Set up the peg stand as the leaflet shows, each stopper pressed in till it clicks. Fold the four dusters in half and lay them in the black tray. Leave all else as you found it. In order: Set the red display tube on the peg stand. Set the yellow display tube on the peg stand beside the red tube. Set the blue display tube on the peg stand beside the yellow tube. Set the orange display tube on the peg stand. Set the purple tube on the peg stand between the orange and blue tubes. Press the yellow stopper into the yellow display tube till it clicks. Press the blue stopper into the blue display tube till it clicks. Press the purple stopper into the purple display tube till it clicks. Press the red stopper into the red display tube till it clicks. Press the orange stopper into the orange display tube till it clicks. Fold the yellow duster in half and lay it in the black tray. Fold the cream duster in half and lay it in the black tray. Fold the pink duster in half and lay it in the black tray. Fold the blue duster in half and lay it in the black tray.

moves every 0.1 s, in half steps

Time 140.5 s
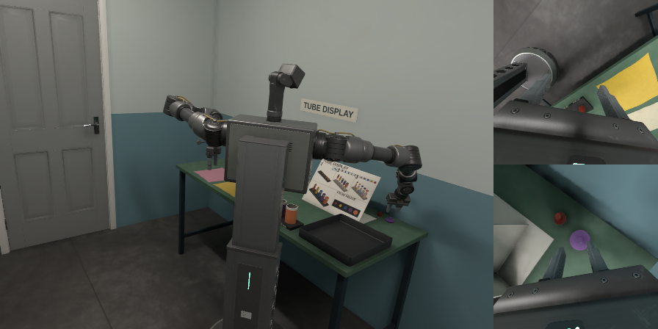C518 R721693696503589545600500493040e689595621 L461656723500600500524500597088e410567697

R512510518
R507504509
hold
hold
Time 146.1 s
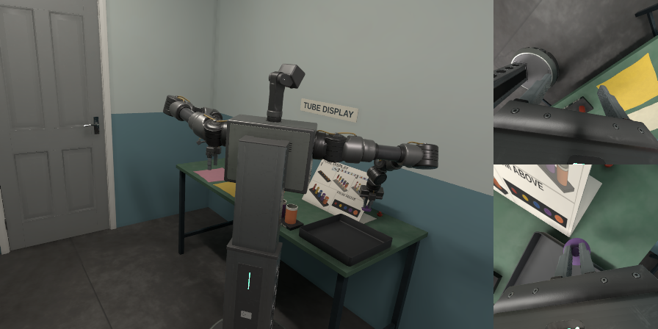C518 R673678669505594535599500486014e693585595 L461656723500600500524500597088e410567697

R404490513
R406492529497494501500e493490592
R410494541497490501500
R410496550498488499500
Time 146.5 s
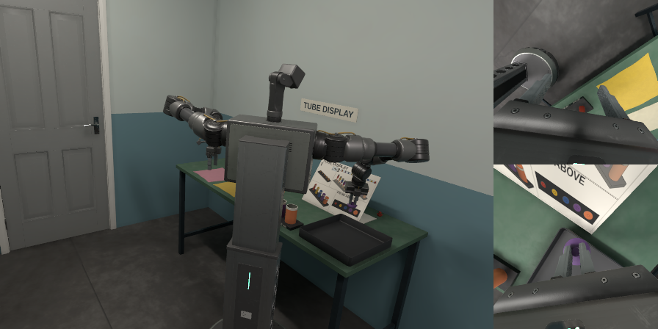C518 R653676675503595532599500490014e692584612 L461656723500600500524500597088e410567697

R410498552500488500500
R410496552500488500500
R410494552499488502500
R410494552500488500500e450492611
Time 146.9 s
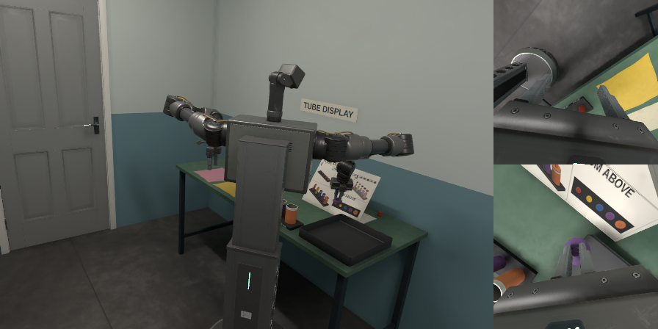C518 R635675685501595532600500498014e685583634 L461656723500600500524500597088e410567697

R410496552500488500500e442492606
R412496552502488501500e441492597
R410496552502488501500
R409494543500488500500
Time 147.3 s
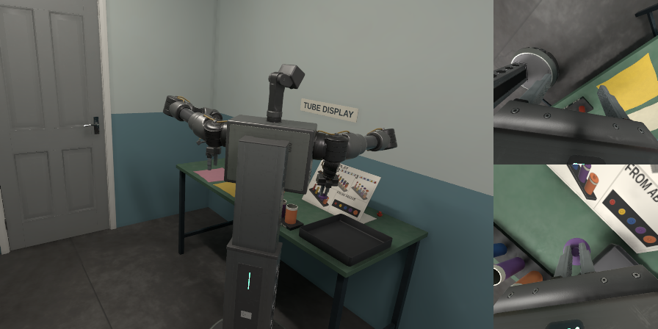C518 R617674695498595533600500506014e673582653 L461656723500600500524500597088e410567697

R407494531500488500500
R406494513504488502500
R406494498507490503500
R406492481508490501500
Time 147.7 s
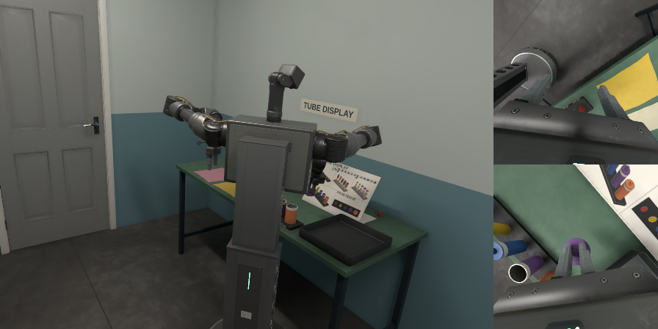C518 R599673697495594535599500513014e660582667 L461656723500600500524500597088e410567697

R402492471508490501500e410494567
R401492466508488501500e400490565
R401492466508490501500
R407492468507490503500
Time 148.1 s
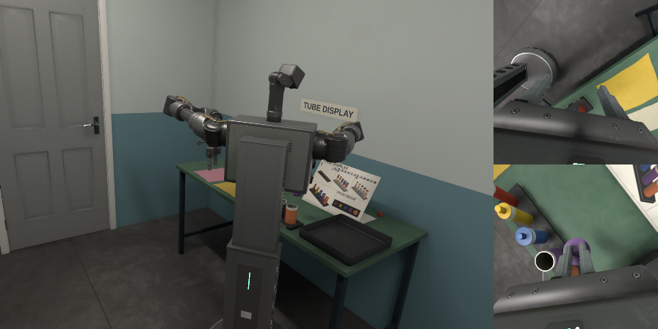C518 R580672691492592539598500520014e641581679 L461656723500600500524500597088e410567697

R413492471506490502500e378476549
R424494473506492500500e377466536
R434496477506492500500e382468529
R446500480504494500500e408492519
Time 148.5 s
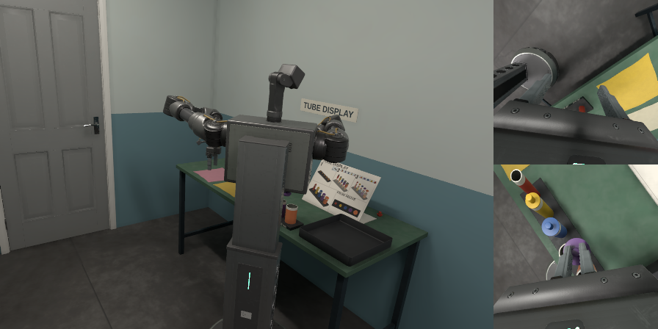C518 R567671687489590542597500525014e618576687 L461656723500600500524500597088e410567697

R459506485504496502500e433502511
R474516489502498501500e462518504
R489524495e481526503
R498524499
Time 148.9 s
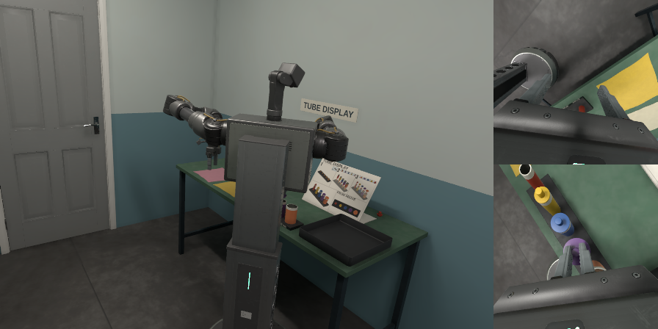C518 R561674685488589544596500527014e608579689 L461656723500600500524500597088e410567697

R502520501
R502510501
hold
hold
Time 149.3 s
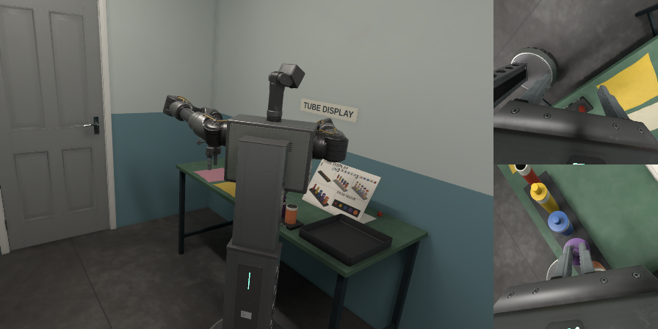C518 R561676685488589544596500527014e609582689 L461656723500600500524500597088e410567697

hold
R500500500
R501504498
R499508497
R501510498
R501508498
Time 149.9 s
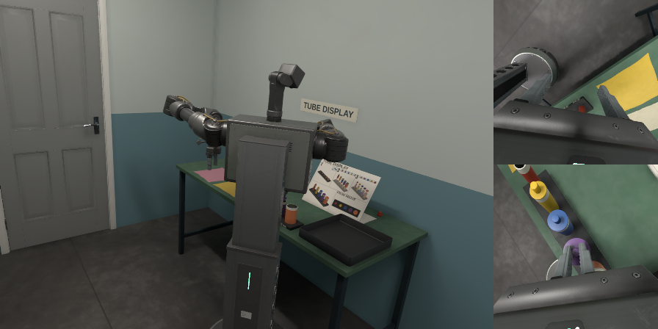C518 R561677684488589544596500527014e609583689 L461656723500600500524500597088e410567697

R501508498
R501510498
R500510500
R500510500
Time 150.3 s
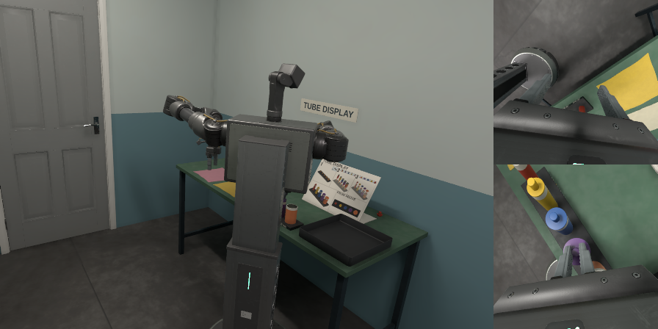C518 R561679684488589544596500527014e609585689 L461656723500600500524500597088e410567697

R500508500
R501510498
R500510500
R500510500
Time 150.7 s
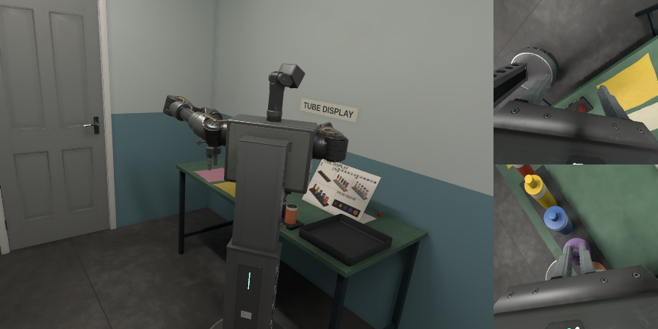C518 R561681684488589544596500527014e610587689 L461656723500600500524500597088e410567697

R500500500
hold
hold
hold
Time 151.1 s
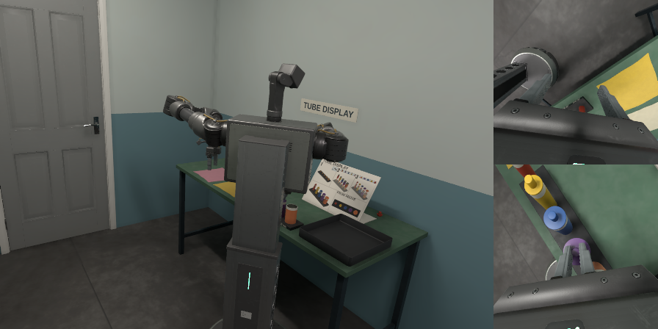C518 R561681684488589544596500527014e610587689 L461656723500600500524500597088e410567697

hold
hold
hold
R500506500
R499510502
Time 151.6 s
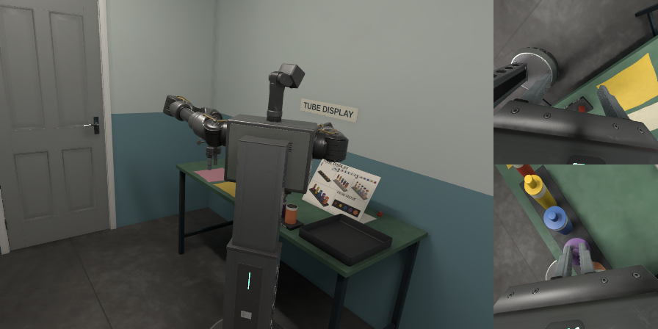C518 R561681684488589544596500527014e610587689 L461656723500600500524500597088e410567697

R499514502
R499516502
R499518502
R497518503
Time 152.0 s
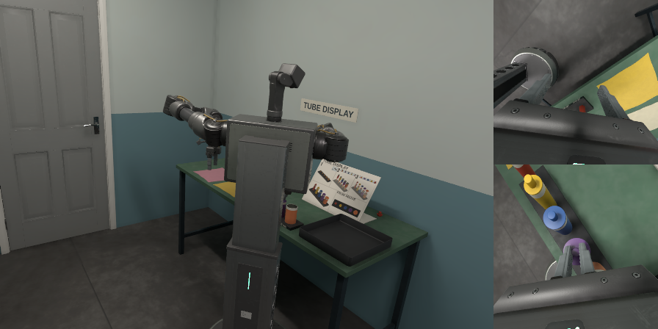C518 R561681684488589544596500527014e610588689 L461655722500600500524500597088e410567697

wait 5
R497520503
hold
hold
R499514502497500501526
R500508500
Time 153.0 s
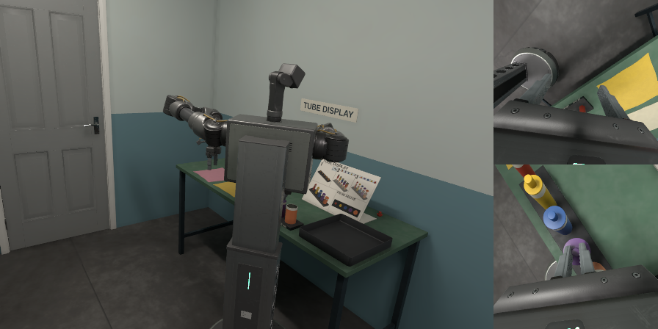C518 R561681684488589544596499527014e610588689 L461655722500600500524500597088e410567697

R501502498
R502494496
R502482496
R501468498
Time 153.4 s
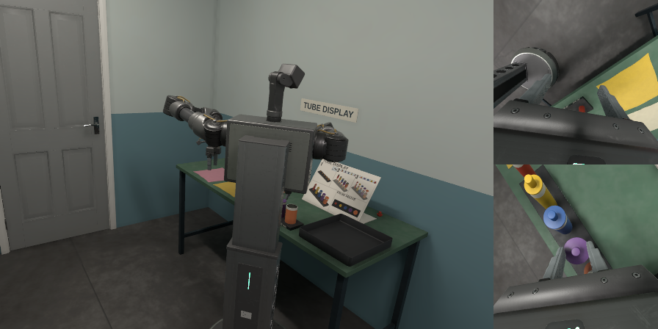C518 R561680684488589543596500527040e610586689 L461656723500600500524500597088e410567697

R504454500
R511448505e501430498
R538460513500502500500
R566478525500504500500
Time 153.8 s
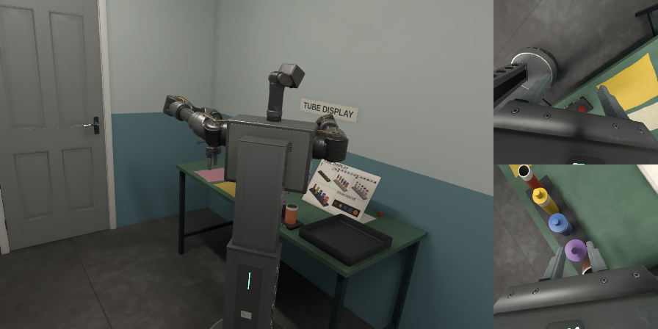C518 R563672684488589544596500527040e612575688 L461656723500600500524500597088e410567697

R591496531500506500500
R600504535500506500500
R604508536500506500500
R600508536500506500500
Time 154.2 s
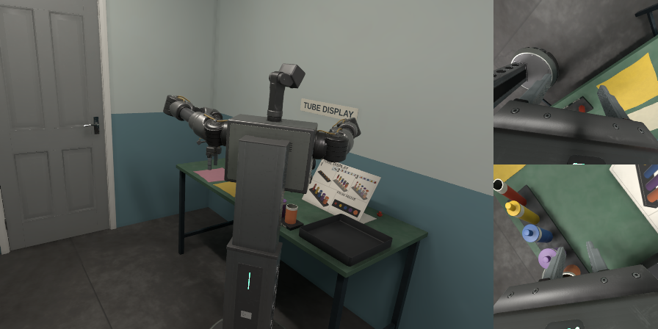C518 R582671691490589544597500523040e640578680 L461656723500600500524500597088e410567697

R600506535500506500500e632514420
R601506533500506500500
R601506522500506500500
R600508509500508500500
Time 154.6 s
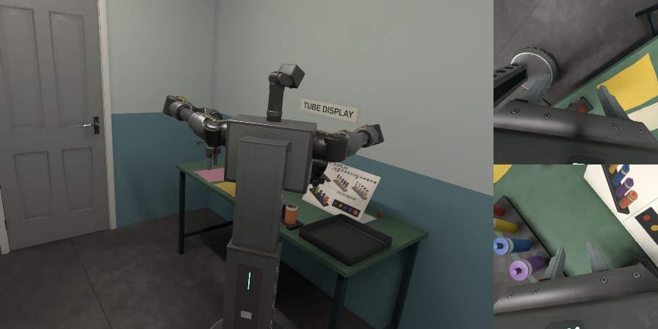C518 R599672697491589544598500519040e664581664 L460656723500600500524500597088e410567697

R597506490500508500500
R595506474500508500500
R590504459500508500500e567504400
R592504449500510500500e568506392
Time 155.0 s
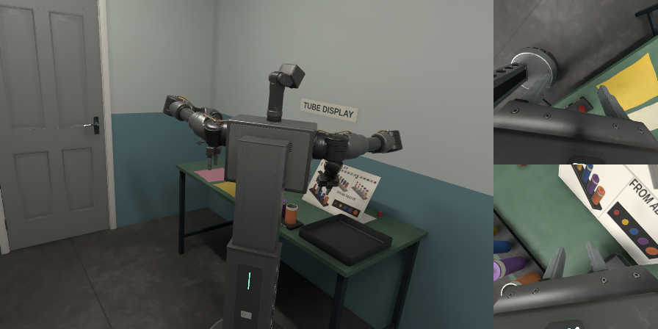C518 R621674693494590544599500513040e679583645 L461656723500600500524500597088e410567697

R594504445500510500500e559504383
R594506444500510500500e551508376
R594504445500508500500e545504374
R593504447500508500500
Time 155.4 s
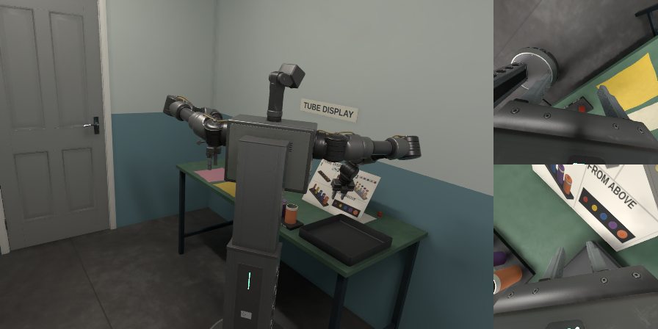C518 R639674683497590544600500507040e689584621 L461656723500600500524500597088e410567697

R593504447500510500500
R593504447500510500500
R595506453500510500500
R596508461501508498500
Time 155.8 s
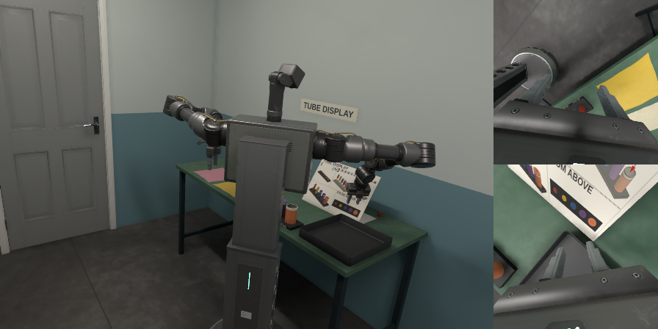C518 R657675673499590545600500501040e693585597 L461656723500600500524500597088e410567697

R598510477504504500500
R596510492509498499500
R599512506513496501500
R602514516515494500500
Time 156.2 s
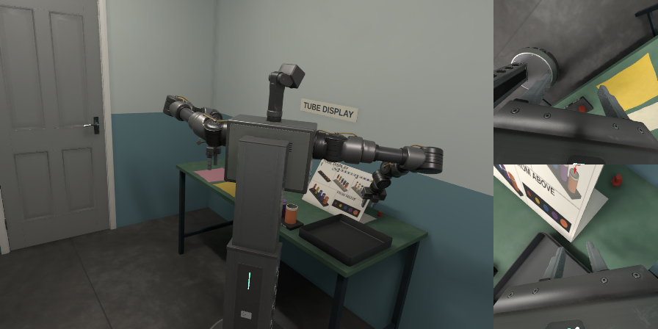C518 R676677670499587549600500501040e693586583 L461656723500600500524500597088e410567697

R602516520515494500500
R601516522515494500500
R597518527515494500500
R588520534513494499500
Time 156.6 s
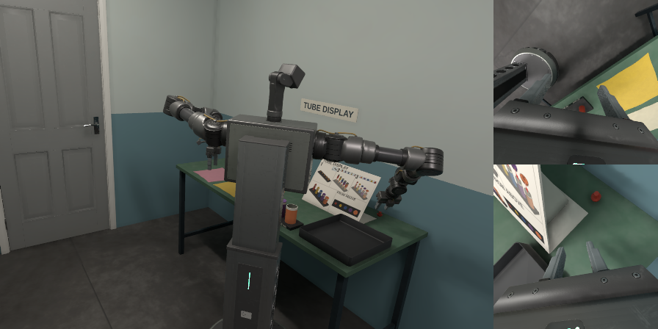C518 R694680674497582556600501504040e692587583 L461656723500600500524500597088e410567697

R574522547509496499500
R559526561506498500500e503512581
R542532578
R529534588
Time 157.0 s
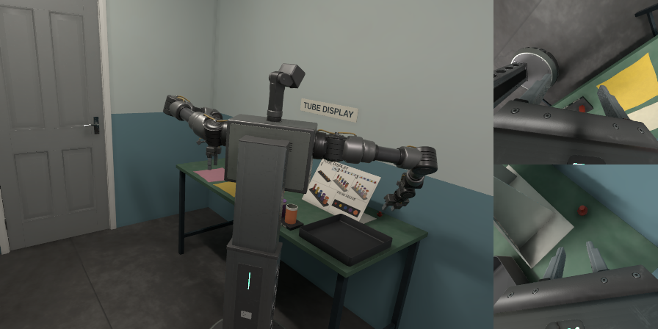C518 R709686685495579561600501507040e693590598 L461655723500600500524500597088e410567697

R518534587
R514530581
R512528572
R511524563
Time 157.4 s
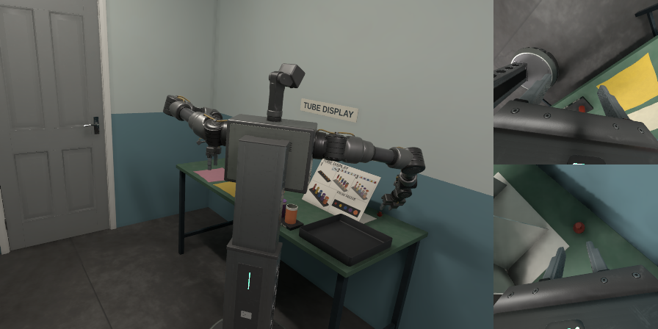C518 R712691700495579561600501507040e690597616 L461656723500600500524500597088e410567697

R508520553
R509516542
R506512533
R504508521
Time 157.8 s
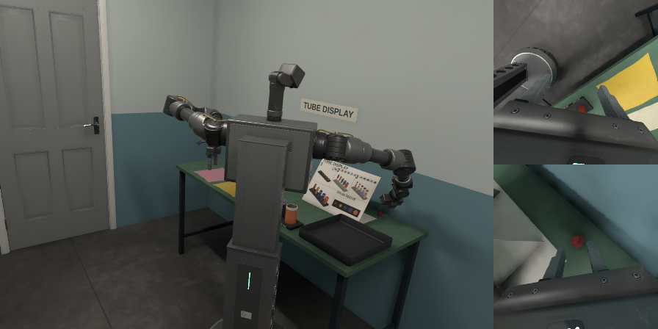C518 R714695710495579561600501507040e686602626 L461656723500600500524500597088e410567697

R502504512
R500500504
hold
hold
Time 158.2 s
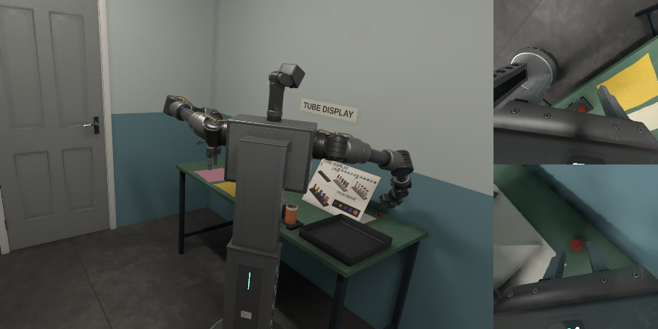C518 R714696712495579561600500507040e685603628 L461656723500600500524500597088e410567697

R500504504
R501508509
R498514514
R499518519
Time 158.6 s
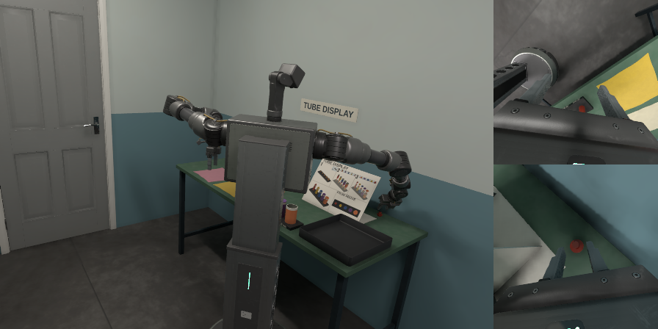C518 R714698714495579561600500507040e684605630 L461656723500600500524500597088e410567697

R497522523
R498522521
R498522514
R498522510
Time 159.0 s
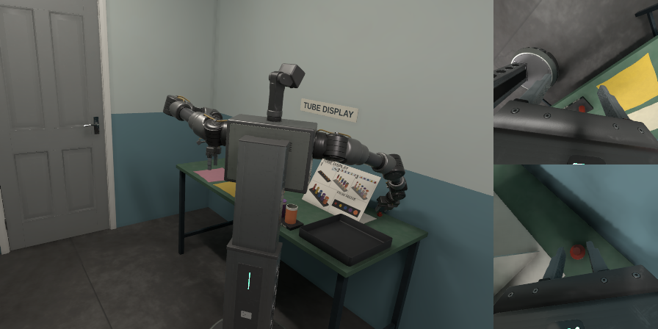C518 R714702718495579561600501507040e680610635 L461656723500600500524500597088e410567697

R501520503
R499518502
R503514499
R500510500
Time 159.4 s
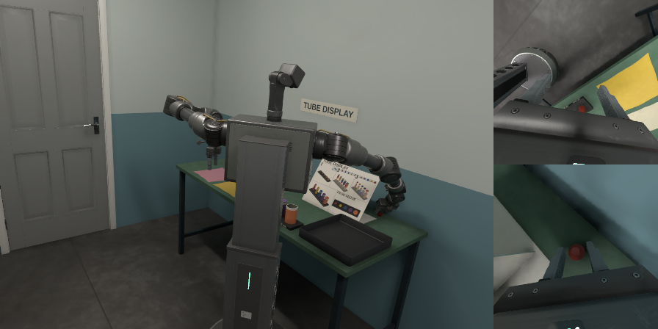C518 R714706718495579561600500507040e677614637 L461656723500600500524500597088e410567697

hold
hold
R500500500
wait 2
R500500500501500498492
hold
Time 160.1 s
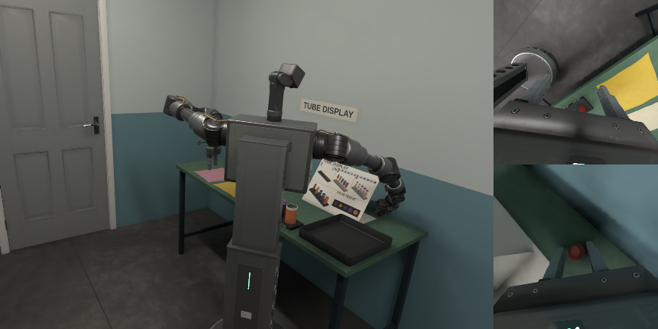C518 R714706718496579561600500507035e677615637 L461656723500600500524500597088e410567697

R500498500500500500492
hold
R500500500500500500492
hold
